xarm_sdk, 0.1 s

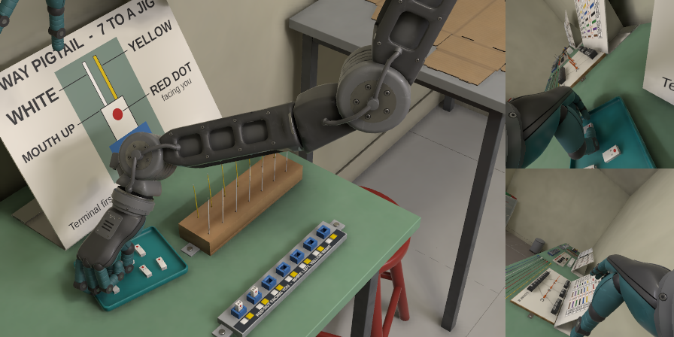R 517 -79 404, 40 7 -91, 90 16 41, 96, tips 15 -12 123, 21 106 124, 4 106 125, -13 107 122. L 504 25 5, 4 14 -99, -98 -16 -6, 8, tips 18 -30 107, 18 -63 108, 6 -44 74, -10 -40 66. Base. Camera 830 818 941, -47 -61 -64, -79 62 -1
right.set_servo_cartesian([516.9, -79.1, 404.1, 155.7, -0.3, 99.9])
right.set_gripper_position(850)
right.move_thumb(14.9, -12.1, 123.1)
right.move_index(21.1, 105.7, 124.2)
right.move_middle(3.9, 106.3, 125.3)
right.move_ring(-12.5, 106.7, 121.6)
left.set_servo_cartesian([503.5, 25.1, 4.8, -176.5, 7.5, -80.1])
left.set_gripper_position(71)
left.move_thumb(17.7, -30.5, 106.7)
left.move_index(17.9, -63.2, 107.8)
left.move_middle(5.8, -43.8, 74.2)
left.move_ring(-10.0, -40.2, 65.7)
base.move(0.0, 0.0, 0.0)

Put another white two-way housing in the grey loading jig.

right.set_servo_cartesian([517.1, -79.1, 404.4, 155.7, -0.3, 99.9])
right.move_thumb(14.9, -12.0, 123.1)
left.set_servo_cartesian([503.5, 25.3, 4.6, -176.5, 7.5, -80.1])
left.set_gripper_position(67)
left.move_thumb(17.6, -30.1, 106.0)
left.move_index(17.3, -63.4, 107.7)
left.move_middle(5.7, -44.0, 74.5)
left.move_ring(-9.8, -40.4, 65.1)
